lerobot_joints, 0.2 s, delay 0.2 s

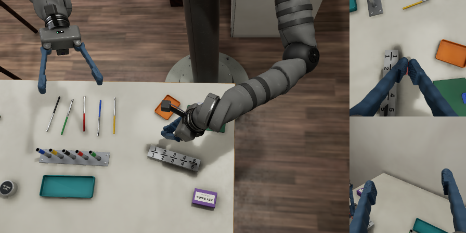R joints 61 62 -60 125 32 -32 -137, 619 -143 355, 81 58 -7, 56 -74 37, 124. L joints 52 28 -45 87 -133 98 -89, 602 70 97, 9 -58 -81, -98 11 -18, 0. Camera 873 296 1031, -32 -22 -92, -31 94 -12
{"right_j1.pos": 61.0, "right_j2.pos": 61.7, "right_j3.pos": -59.7, "right_j4.pos": 124.7, "right_j5.pos": 31.5, "right_j6.pos": -31.5, "right_j7.pos": -137.0, "right_grip.pos": 100, "left_j1.pos": 51.8, "left_j2.pos": 28.3, "left_j3.pos": -44.5, "left_j4.pos": 87.1, "left_j5.pos": -132.9, "left_j6.pos": 98.4, "left_j7.pos": -88.7, "left_grip.pos": 0}

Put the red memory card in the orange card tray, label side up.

{"right_j1.pos": 61.1, "right_j2.pos": 61.7, "right_j3.pos": -59.7, "right_j4.pos": 124.7, "right_j5.pos": 31.5, "right_j6.pos": -31.7, "right_j7.pos": -136.9, "right_grip.pos": 100, "left_j1.pos": 36.9, "left_j2.pos": 32.7, "left_j3.pos": -43.2, "left_j4.pos": 111.6, "left_j5.pos": -138.2, "left_j6.pos": 85.6, "left_j7.pos": -87.2, "left_grip.pos": 0}
